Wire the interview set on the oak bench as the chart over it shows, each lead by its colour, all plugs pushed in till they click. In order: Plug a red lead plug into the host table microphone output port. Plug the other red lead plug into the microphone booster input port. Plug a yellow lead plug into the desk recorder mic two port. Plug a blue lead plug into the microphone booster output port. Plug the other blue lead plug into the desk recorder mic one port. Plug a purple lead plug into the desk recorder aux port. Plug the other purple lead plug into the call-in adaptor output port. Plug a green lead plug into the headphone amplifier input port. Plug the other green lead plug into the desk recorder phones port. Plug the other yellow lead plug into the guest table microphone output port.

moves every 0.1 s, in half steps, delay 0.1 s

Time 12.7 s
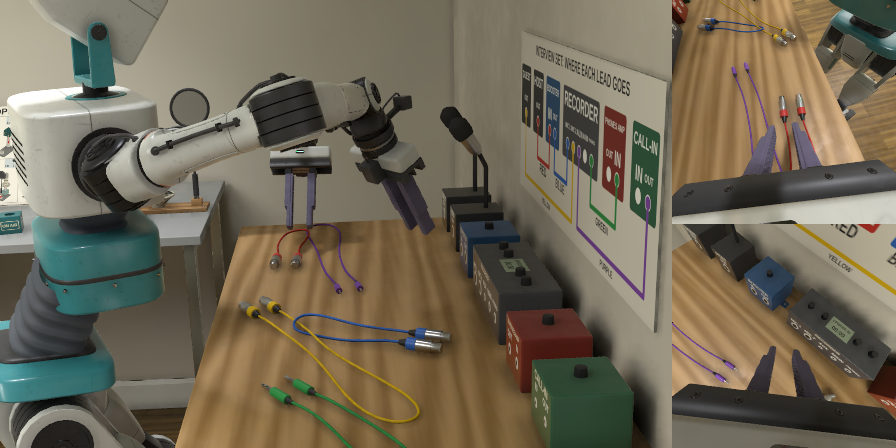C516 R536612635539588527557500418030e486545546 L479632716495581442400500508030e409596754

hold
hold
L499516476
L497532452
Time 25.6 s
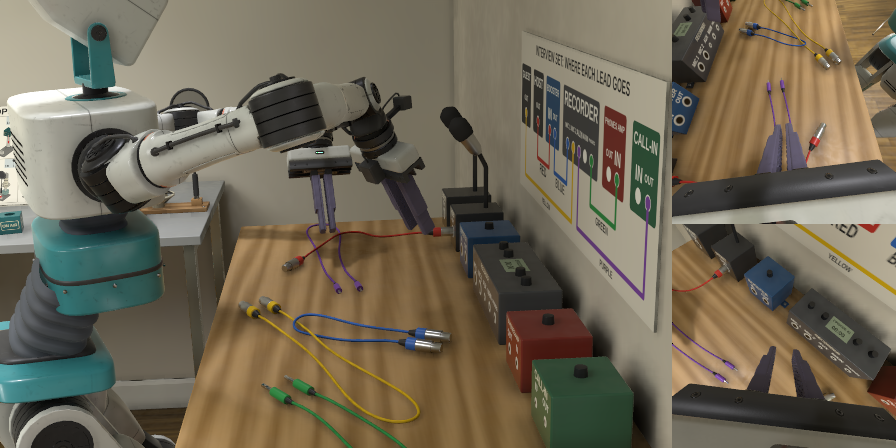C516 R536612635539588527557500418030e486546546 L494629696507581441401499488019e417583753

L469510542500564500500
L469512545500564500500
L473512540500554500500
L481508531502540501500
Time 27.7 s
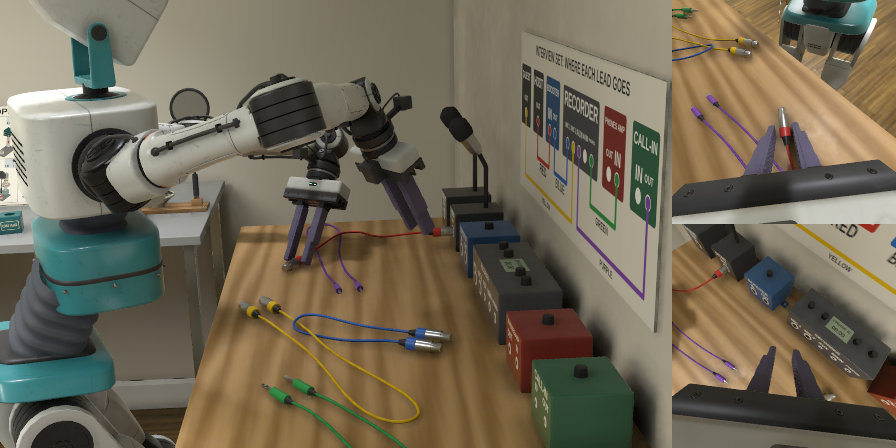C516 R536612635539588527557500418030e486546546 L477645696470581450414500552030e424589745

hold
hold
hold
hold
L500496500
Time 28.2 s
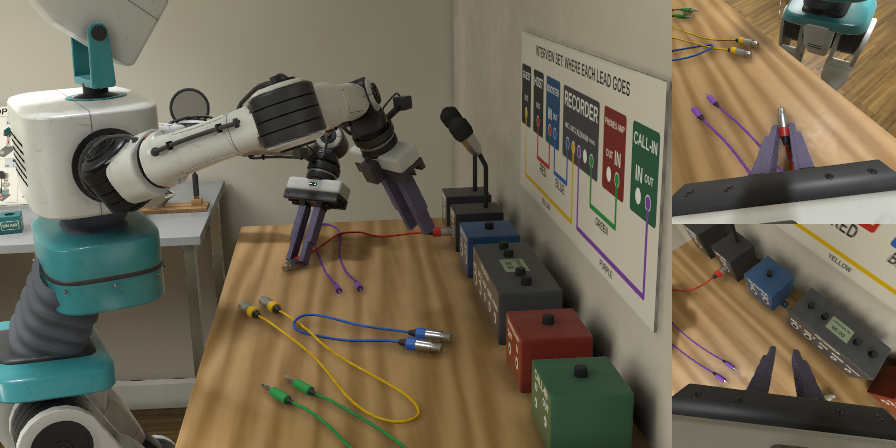C516 R536612635539588527557500418030e486546546 L477645696470581450414500552019e424589745

L506472499
L515448497500496500500
L533436491500480500500
L550440486499462502500
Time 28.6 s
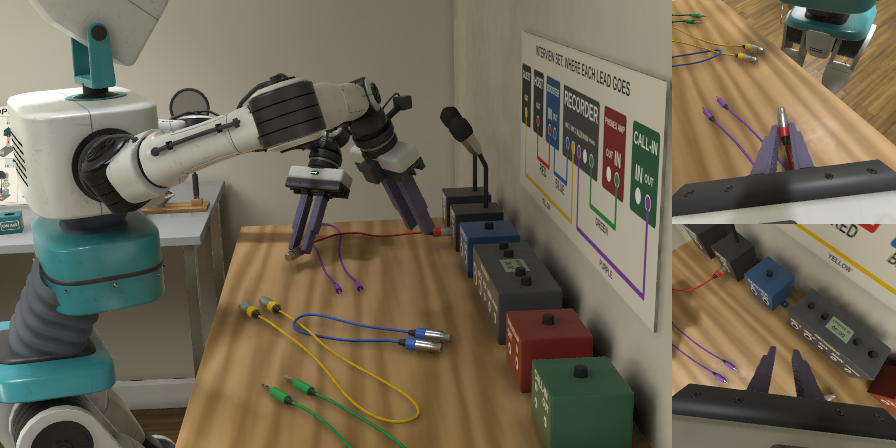C516 R536612635539588527557500418030e486546546 L480637696472581449413500549019e425586745

L565460483499442502500
L576478479500428500500
L579486481500420500500
L579490484498418499500
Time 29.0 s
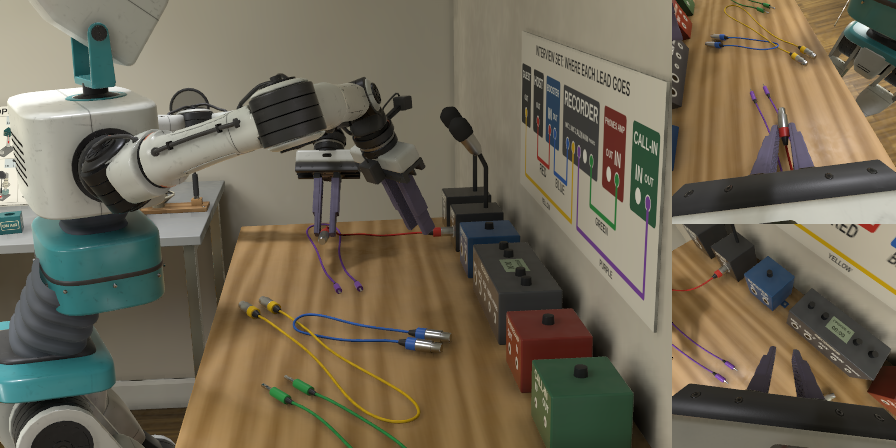C516 R536612635539588527557500418030e486546546 L495629692496581442400499505019e424583746

L580492487500420497500
L578496488500420497500e490486512
L580498490498420499500
L577502493498420499500
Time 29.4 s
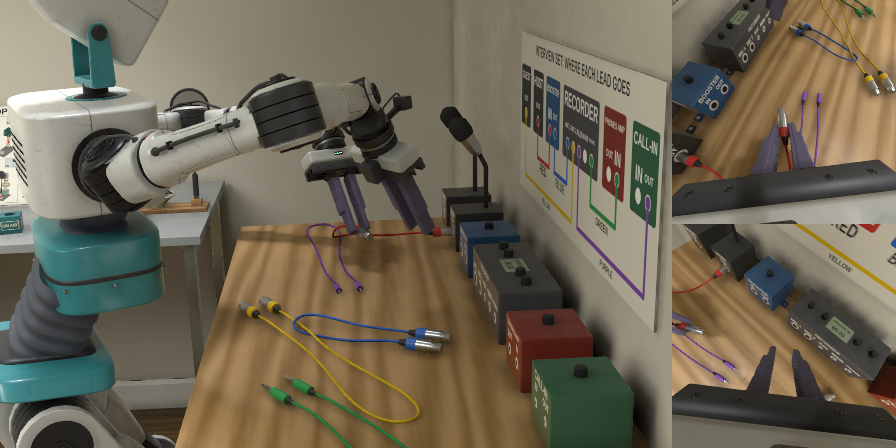C516 R536612635539588527557500418030e486546546 L512628689531581450415499447019e421582749

L575508493501420498500
L573510492501420498500
L573510495501420498500
L571514498501424498500
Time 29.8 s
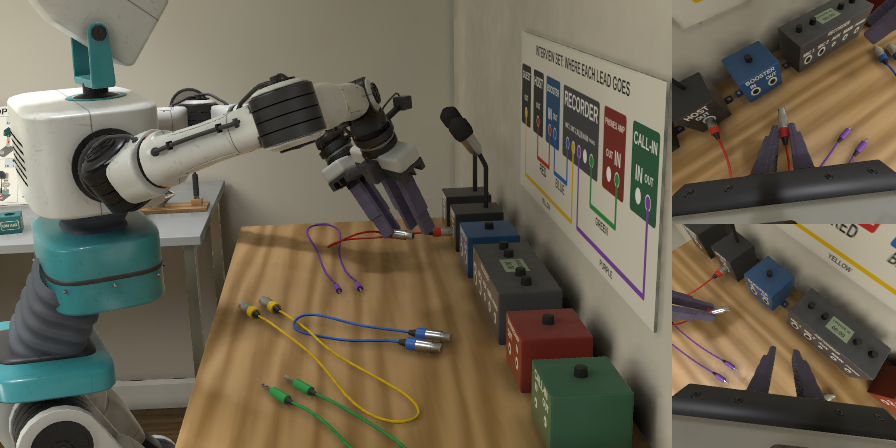C516 R536612635539588527557500418030e486546546 L528629688554581476461499408019e427577745

L565522498501440498500
L560530499501458498500
L550538502501476498500
L539536503
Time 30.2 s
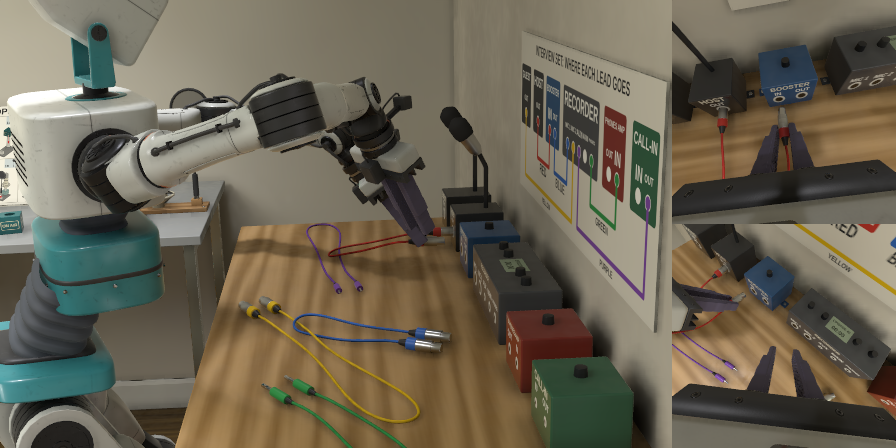C516 R536612635539588527557500418030e486545546 L542635687559581499499499400019e438577730

L522524502
L507510501
hold
L500502500
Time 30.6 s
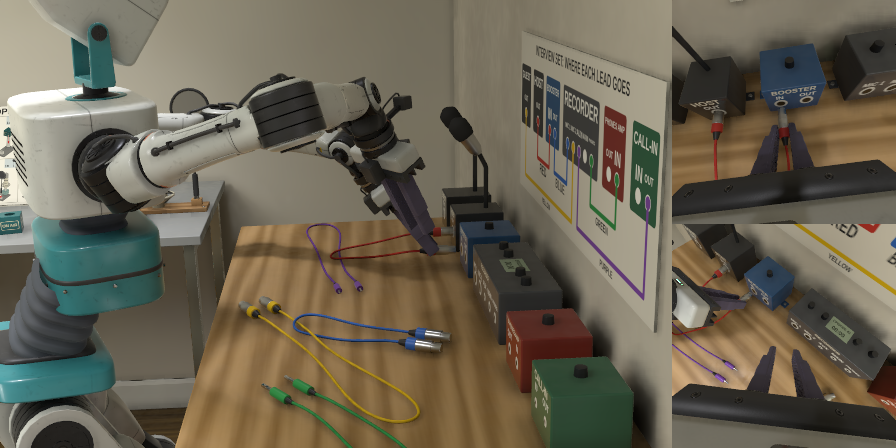C516 R536612635539588527557500418030e486546546 L546639687559581500501499400019e441579724

hold
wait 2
L508498499501500498500
L517498501501498498500
L517498501500498497500
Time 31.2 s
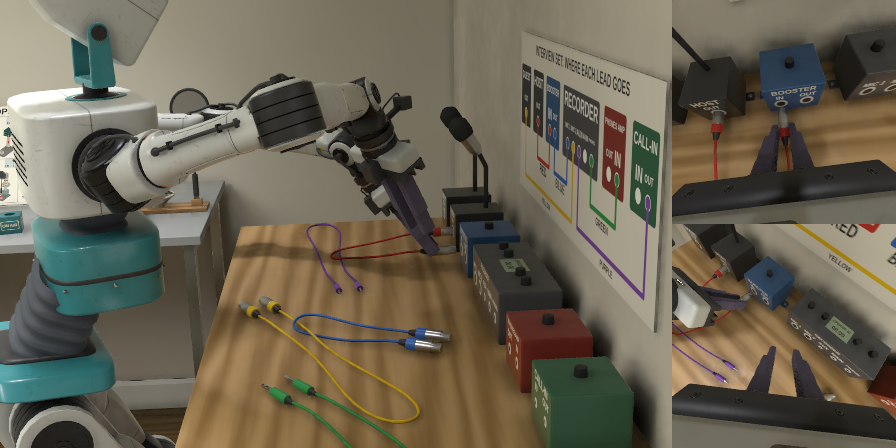C516 R536612635539588527557500418030e486546546 L547639687560580500501500400019e441579723

L513498500
L513500500
L516500500
L520500501
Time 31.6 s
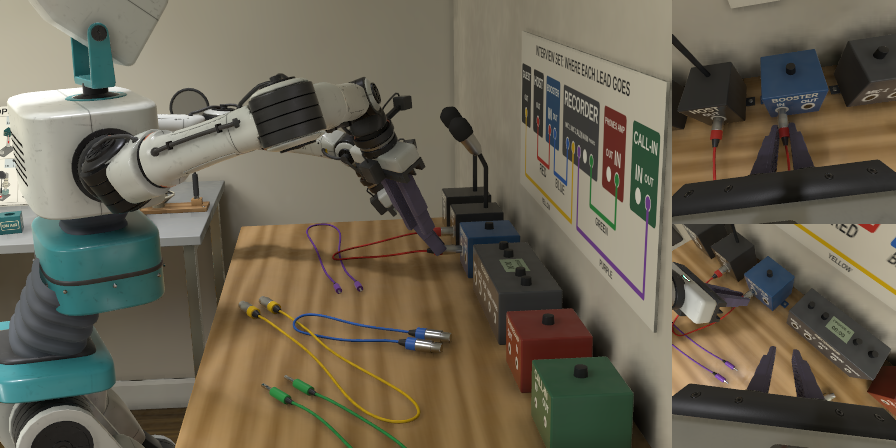C516 R536612635539588527557500418030e486546546 L550639687560580501502500400019e442580720

L524500502
L524500502
L527496501
L524498502
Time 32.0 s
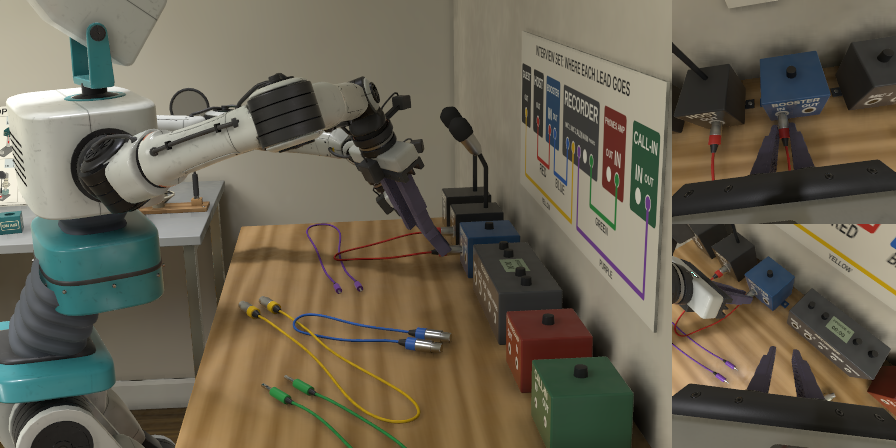C516 R535611635539588527557500418030e486546546 L552639687559581501502500400019e444580716

hold
L512498502
L504498501
L502498501
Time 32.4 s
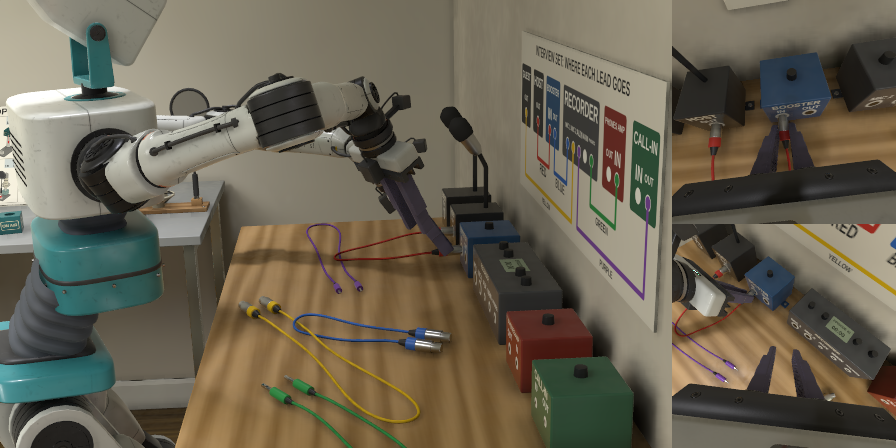C516 R536612635539588527557500418030e486546546 L553639687559581501502500400019e444580715

L499498502
hold
hold
hold
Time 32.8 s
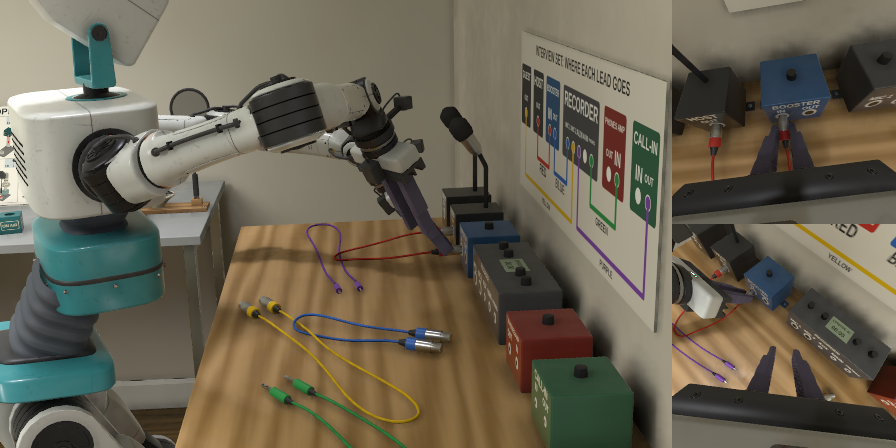C516 R536612635539588527557500418030e486546546 L553639687560580501502500400019e444580717

hold
L509498502500500503500
L519496502501502506500
L530496501
L534498502501500498500
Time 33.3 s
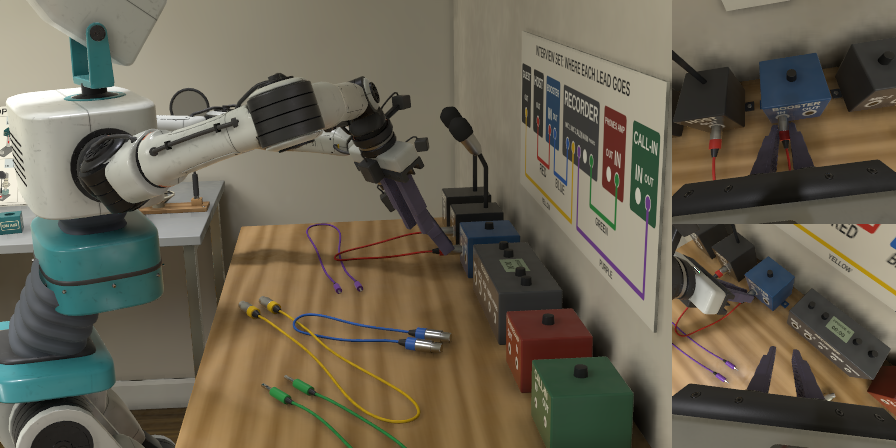C516 R535611635539588527557500418030e486546546 L554638687557582500501499400019e445579713

L529498502
hold
L512500502
L502500501
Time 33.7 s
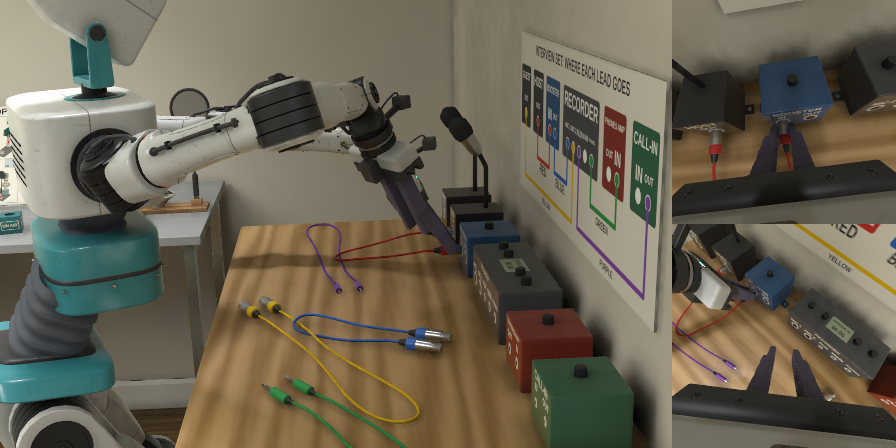C516 R535611635539588527557500418030e486546546 L556638687555583500501500400019e446579707

L496500502
L494500501
hold
hold
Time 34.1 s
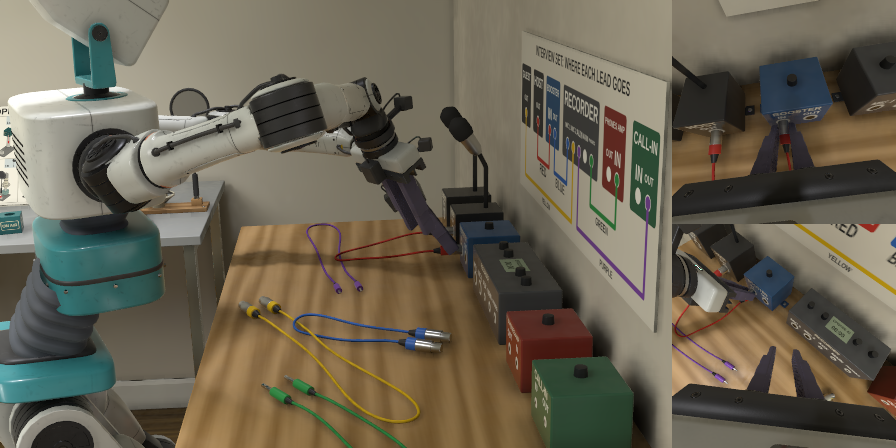C516 R536612635539588527557500418030e486546546 L556638687558581500501500400019e445579712

L494500501499500502510
hold
hold
hold
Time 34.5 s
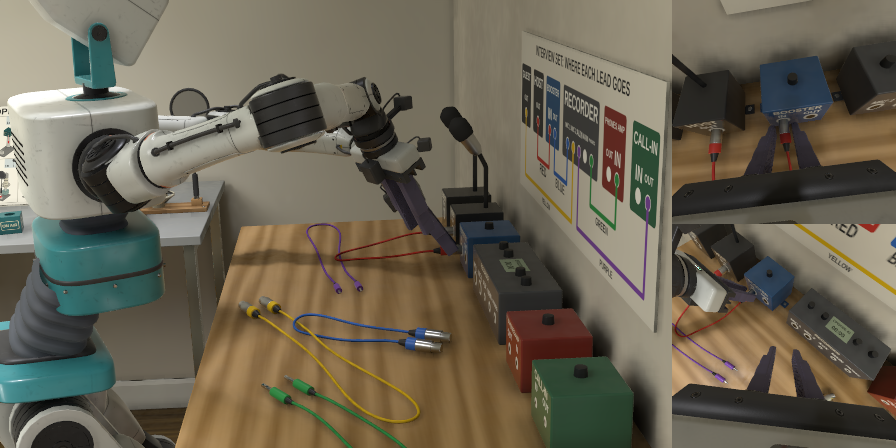C516 R536612635539588527557500418030e486546546 L555638688558582500501499400029e445579712

R496502499500498500500 L497496500
R474508497499482502500 L484478500
R448516494499462502500 L469456503
R419526492498444503500 L457442519501502498500
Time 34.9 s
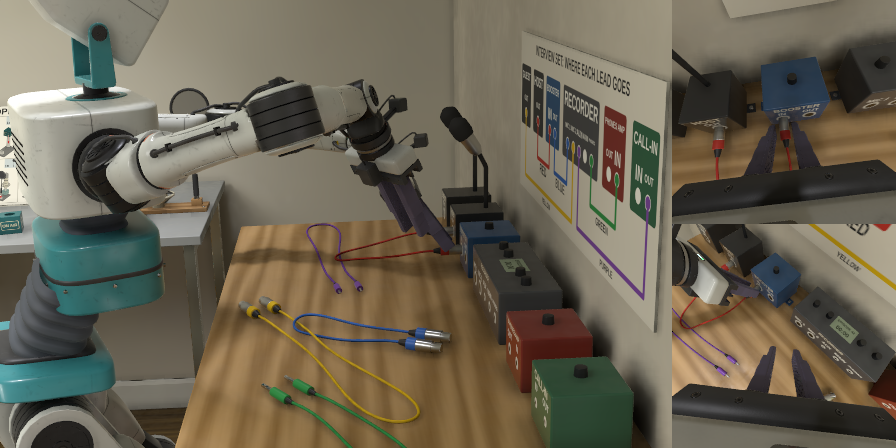C516 R532613635536589530565500424030e485546545 L553635688558582500501500400029e444578715

R401532490495430503500 L449442541501508498500
R390536487495424503500 L449452574498514499500
R384538484495420503500e476528460 L451464597498516499500
R386536483495420503500e480520471 L454470609500518497500
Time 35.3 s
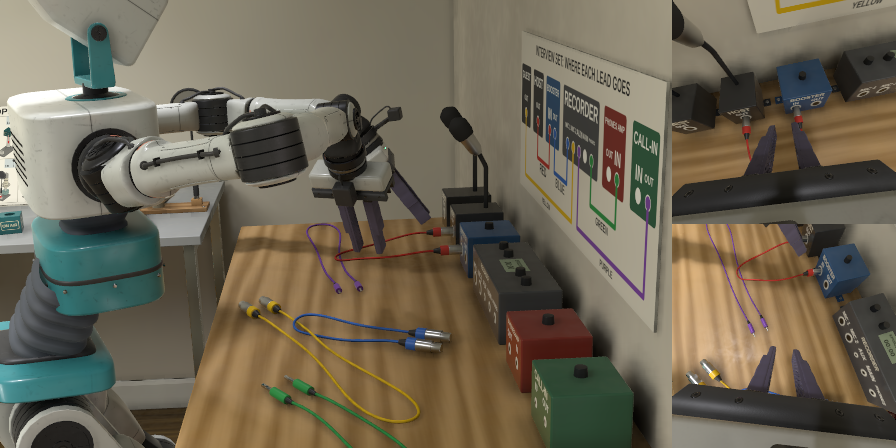C516 R510620632515590540594499467030e480554534 L542624700559580496494500400029e436573733

R387536481493420502500e488518480 L453468611498520496500
R388536480494422501500e493516489 L451470612498520496500
R395534480494426501500 L454470609500520497500
R416528484494442501500 L456472606500520497500
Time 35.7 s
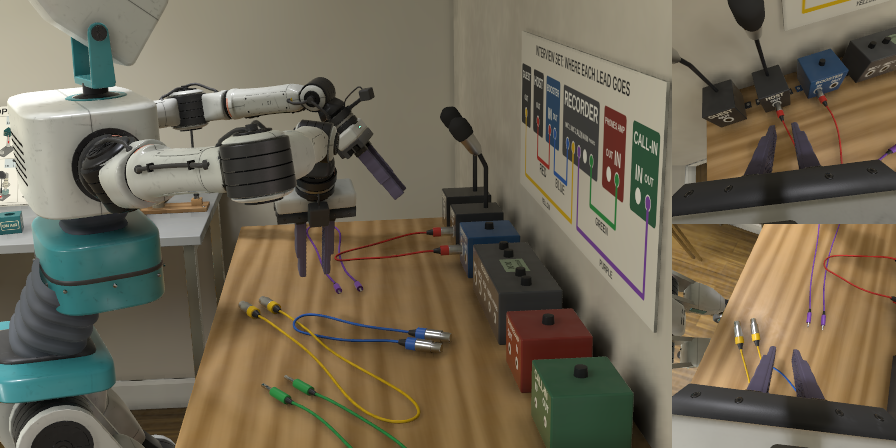C516 R486628628491592538597499525030e477558529 L531617724561578487480500402029e420573751

R442520487494458501500 L459474600498518496500
R469510493497478500500 L466480581498514499500
R490504497500492500500 L478486554498510499500
R498500499 L490492525
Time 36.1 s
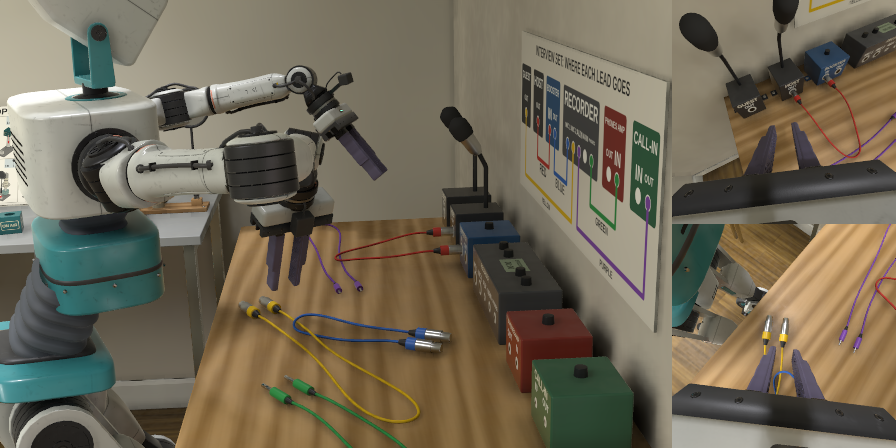C516 R475631626482593532587499550030e478559530 L523611743561577479468500405029e409574759

hold
hold
hold
R489518517
R477538535
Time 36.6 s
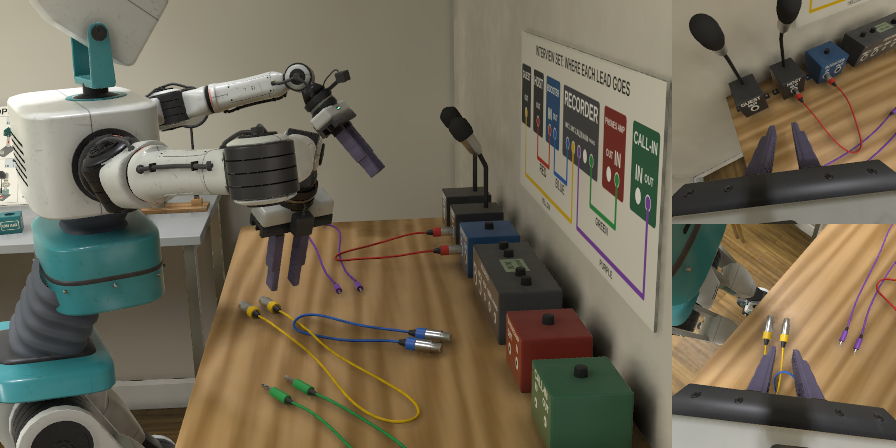C516 R475631626482593533586499550030e478559529 L522611745561576478467499406029e407574759

R476546540
R481546533
R486544524e524502534
R489538517
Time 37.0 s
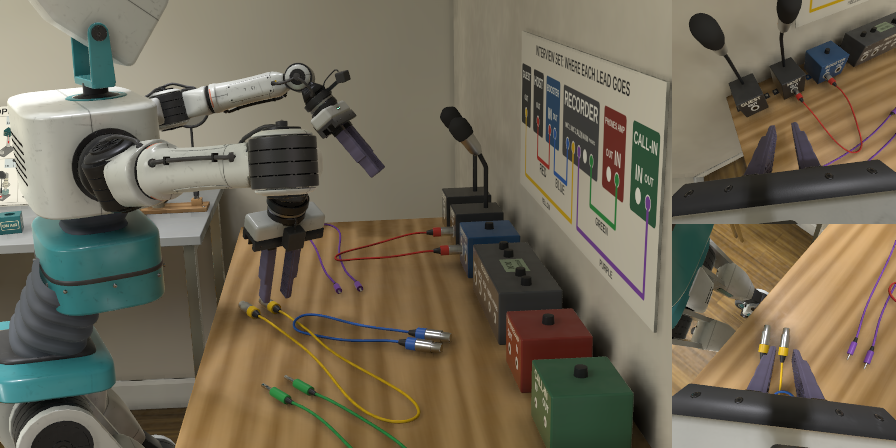C516 R470641633482593532586500550030e485560538 L522611745561576478467500406029e407574759

R495520509
R499506502
hold
hold
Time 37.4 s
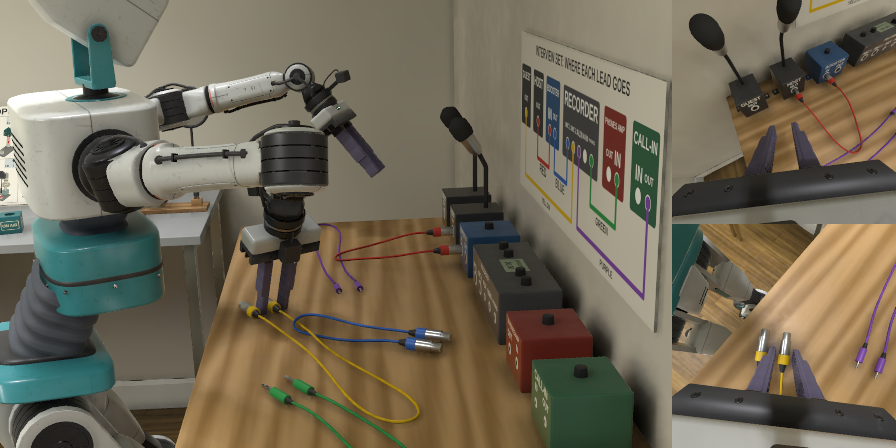C516 R468646635482593532587499550030e487560542 L522611745561576478467500406029e408574759

R500500500500500500470
hold
hold
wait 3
R499496502
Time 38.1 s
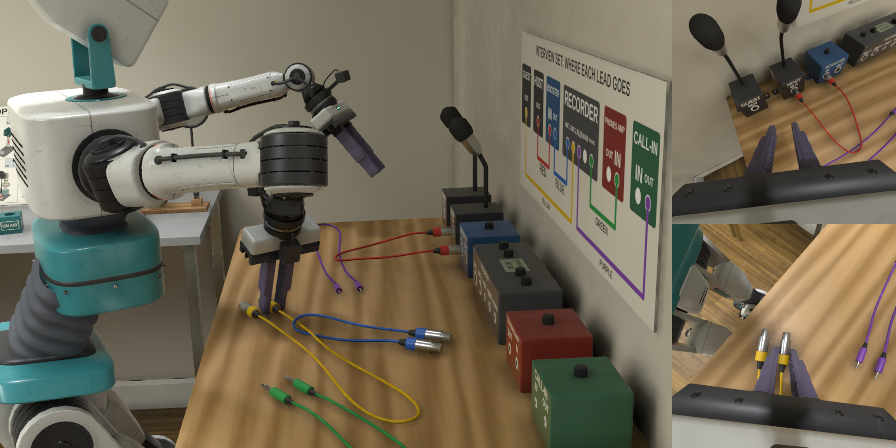C516 R468646635482593533587499550019e487560542 L522611745561576478467499406029e408574759

R493474512
R488450524500502500500
R491432531500508500500 L499500502
R502428532500516500500
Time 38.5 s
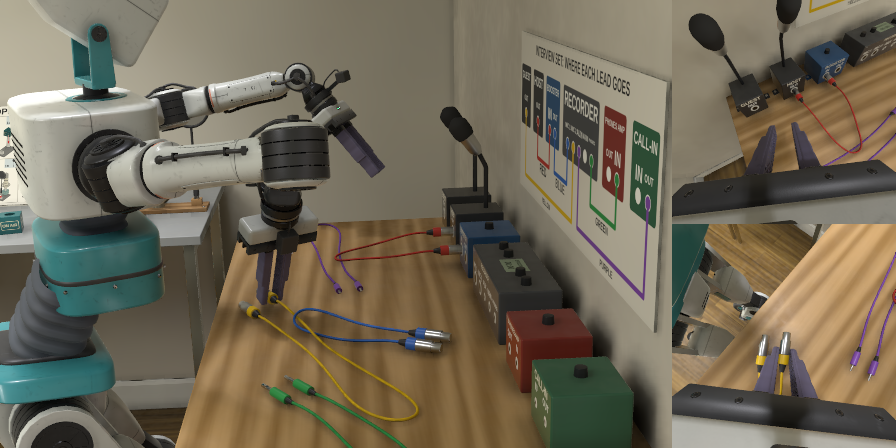C516 R467640638482593533587499550018e488558544 L522611745561576478467500406029e408574759

R538448520500540503500e493470499
R577472503502566501500e483484479
R599486492502578501500e482490475
R604490488500580500500e488492486
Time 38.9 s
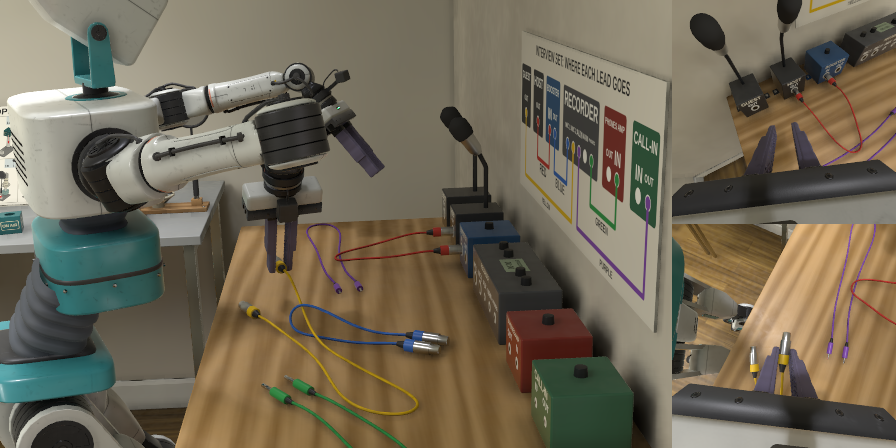C516 R475629642492593536598500522018e487552544 L522611745561576478467499406029e407573760

R604494488498580499500
R604498486500580497500
R603500483500582497500
R602504484500582500500e512486527
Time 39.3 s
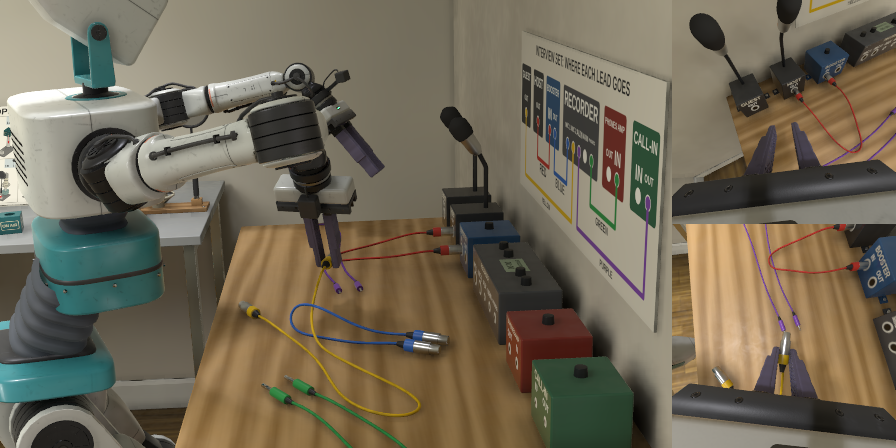C516 R498628639514593534592500462018e485550542 L522611745561576478467500406029e407573760

R601508483500580500500e516484538
R600512480498580499500e519488546
R599514479498582499500e523494554
R595518481500578497500e523498557
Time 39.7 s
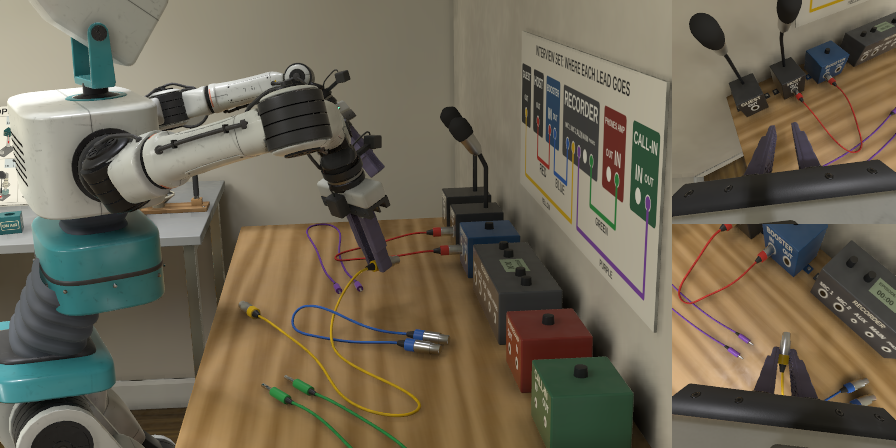C516 R520629636531593520553500415018e489548550 L522611745561576478467500406029e407574760

R584524485501566498500
R571530488501550498500
R553538491498528499500
R535540497498510499500
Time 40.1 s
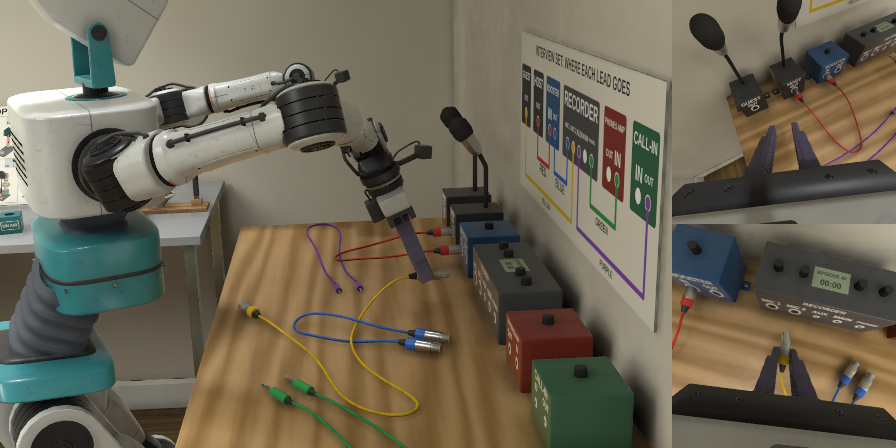C516 R539634632537593502506500400019e493549562 L522611745561576478467500406029e407574760

R517526501
hold
R500500500
hold
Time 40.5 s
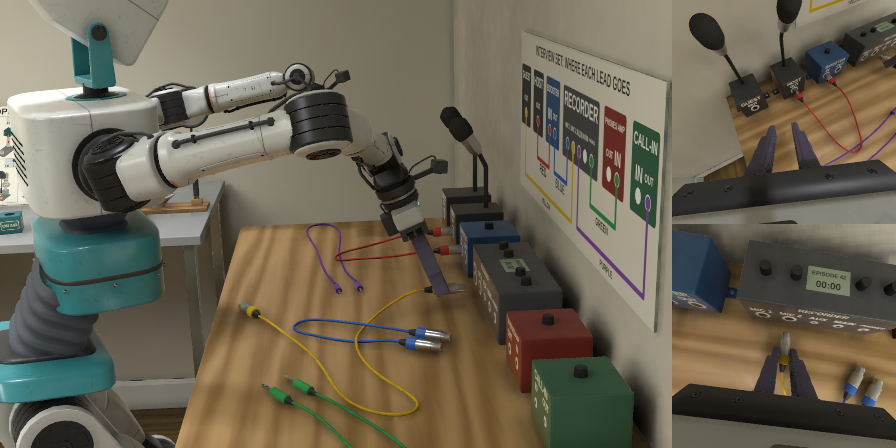C516 R544640632538593500501500400019e495552565 L522611745561576478467500406029e407574760

hold
hold
R512500502
R524500502502496501500
R530500501
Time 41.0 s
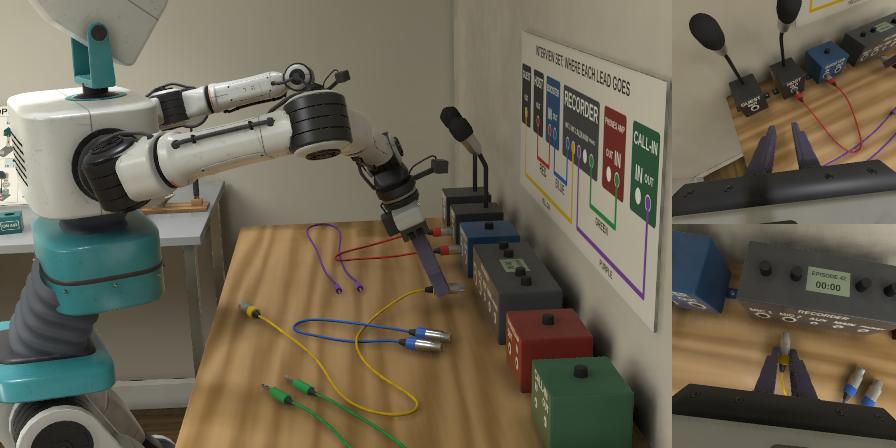C516 R545640632538593500502500400019e495552565 L522611745561576478467499406029e407574760

R528500500500496500500
R520500501
R513500500
R510500500
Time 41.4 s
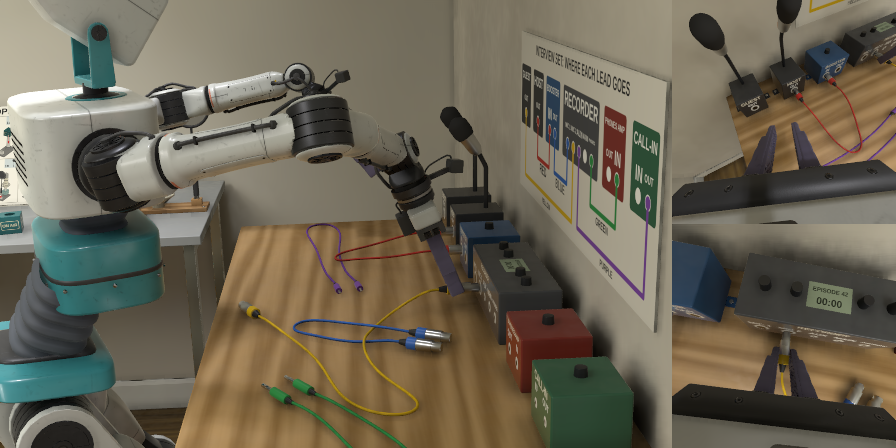C516 R551640632537593502505500400019e496554566 L522611745561576478467499406029e407574760

R516500500
hold
R516500500
hold
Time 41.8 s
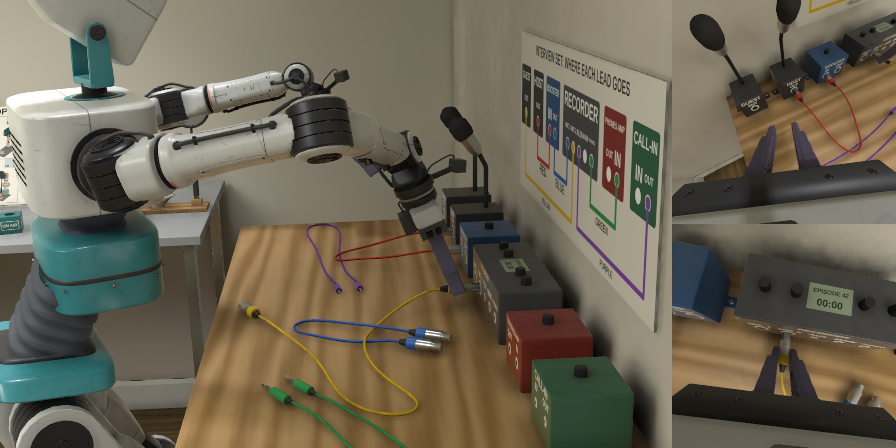C516 R551640632536593501505500400019e496554567 L522611745561576478467500406029e407574760

hold
R506500499
R496500499
hold
R496500499
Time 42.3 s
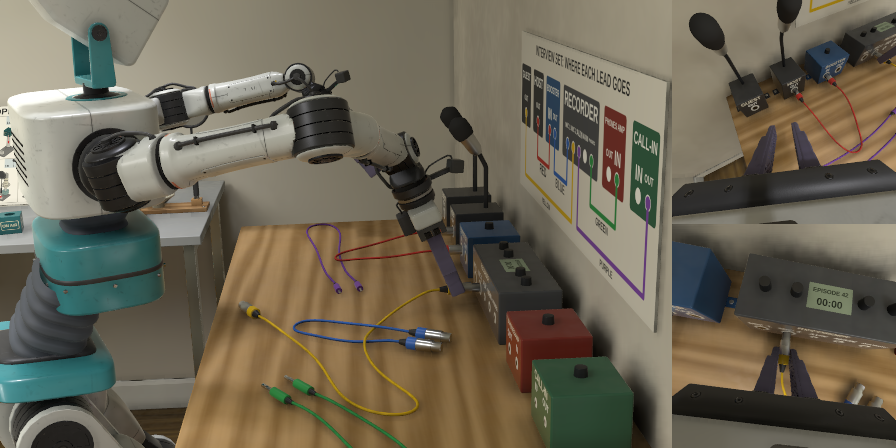C516 R550640632537593502505500400019e496554566 L522611745561576478467499406029e407574760

hold
hold
R500504500500502500500
R500506500500504500500
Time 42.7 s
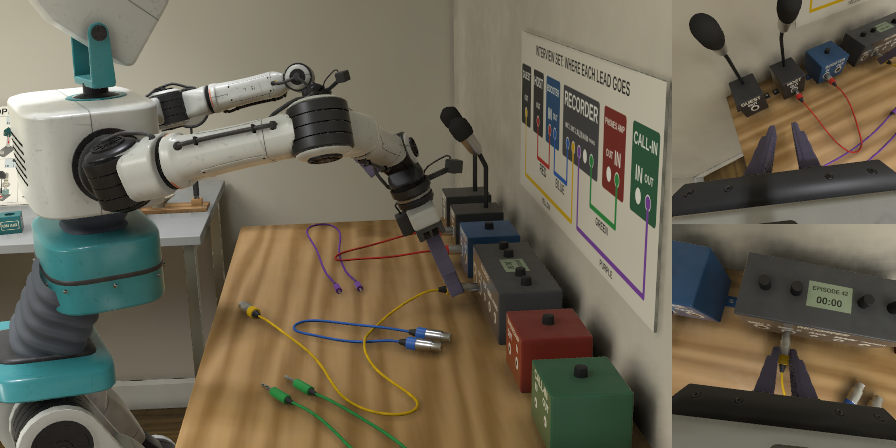C516 R550640632537593502504500400019e496554566 L522611745561576478467499406029e407574760

R501508498500504500500
R504508498500504500500
R506506499
R507502501500502500500
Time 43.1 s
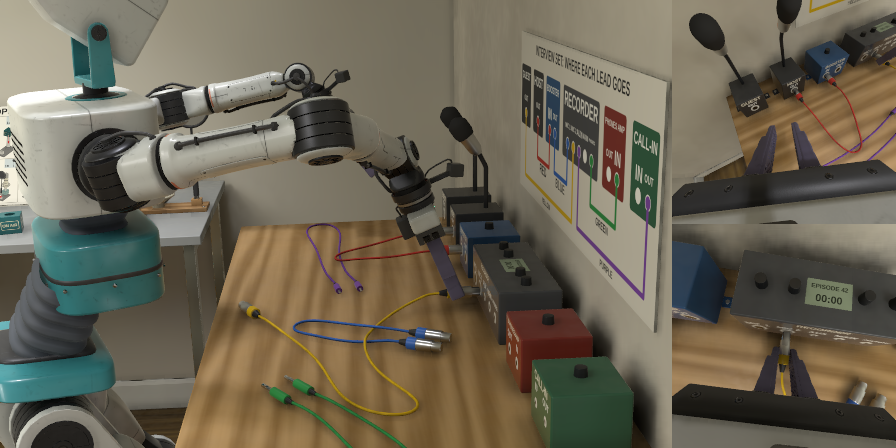C516 R551642632537593500501500400019e496555567 L522611745561576478467500406029e407574760

R512500502e501496508
R516500500
hold
R516500500
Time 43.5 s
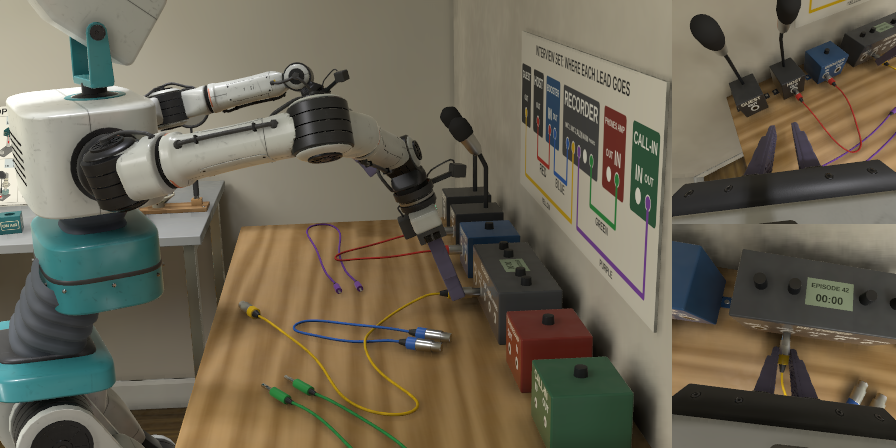C516 R551642632536593500501500400019e496554568 L522611745561576478467500406029e407573760

hold
hold
R506500499
R498500499
R496498499
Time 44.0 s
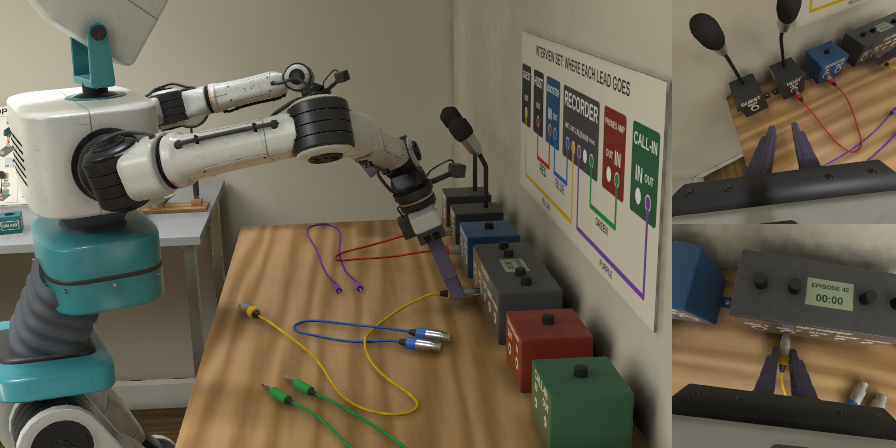C516 R551642632537593500501500400018e496554568 L522611745561576478467499406029e407574760

hold
hold
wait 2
R502500501
R506502499
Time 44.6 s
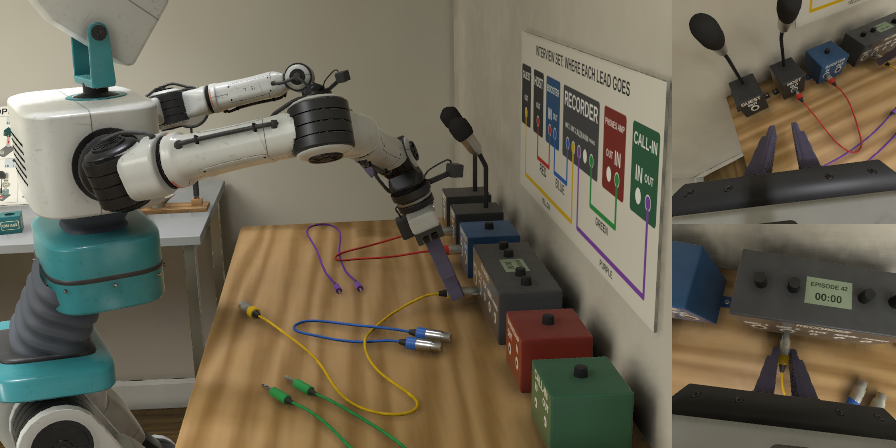C516 R550642632537593500501500400018e496554567 L522611745561576478467499406029e407573760

R508502499
R512500502
R516498500
hold
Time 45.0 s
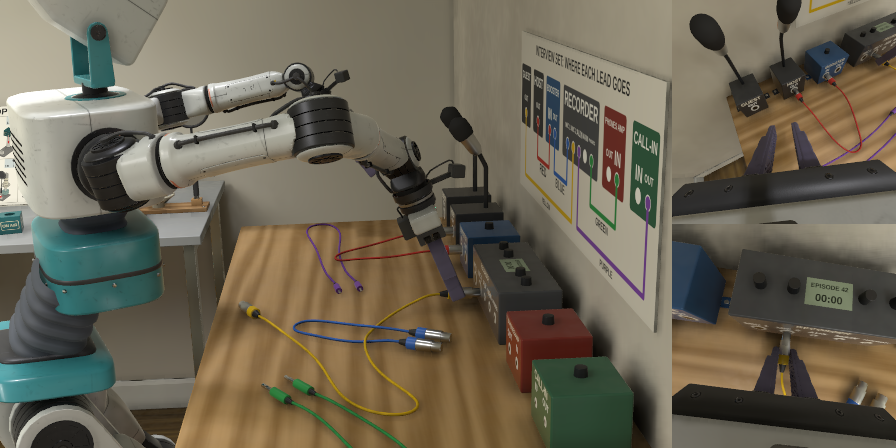C516 R551642632536593500501500400018e496554568 L522611745561576478467500406029e407573760

R517500501
hold
hold
R506500499
R497500500
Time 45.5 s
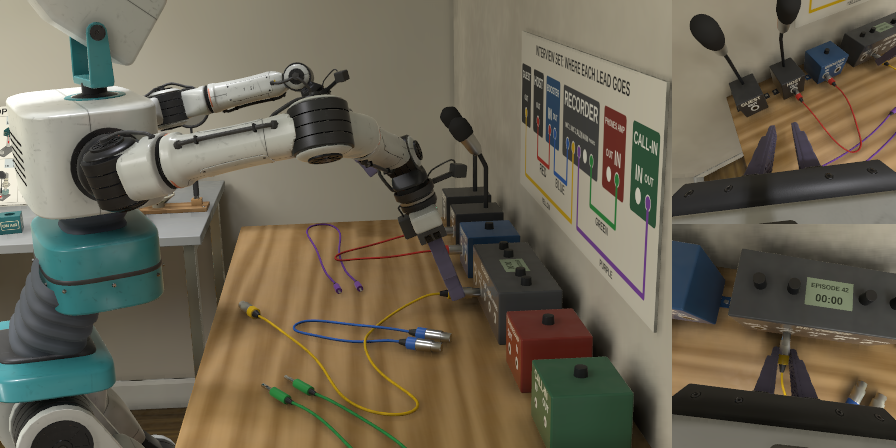C516 R551642632536593500501500400018e496555568 L522611745561576478467500406029e407573760

R494500501
hold
hold
hold
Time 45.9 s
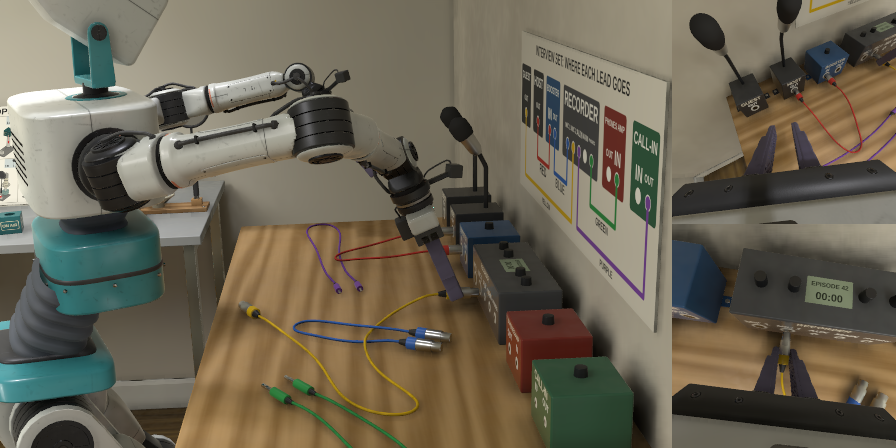C516 R550642632537593500501500400018e496554567 L522611745561576478467499406029e407573760

R503498500
hold
R504500501
R507500501
R510500500
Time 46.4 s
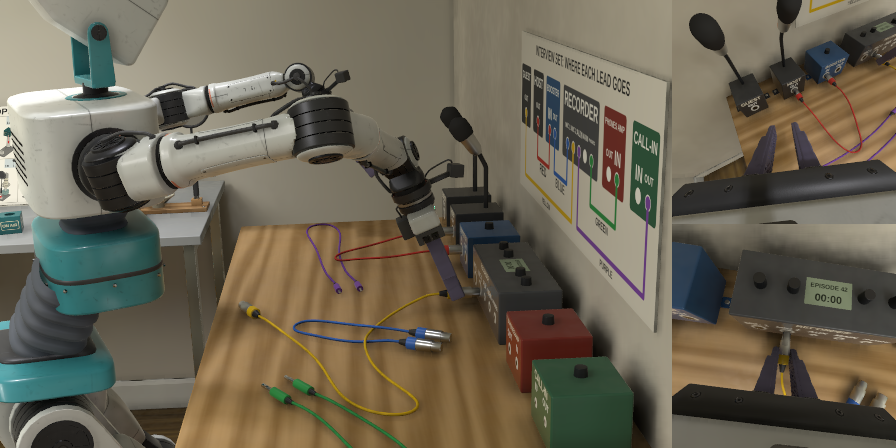C516 R551642632537593500501500400018e496554567 L522611745561576478467499406029e407573760

R516500500
hold
R516500500
hold
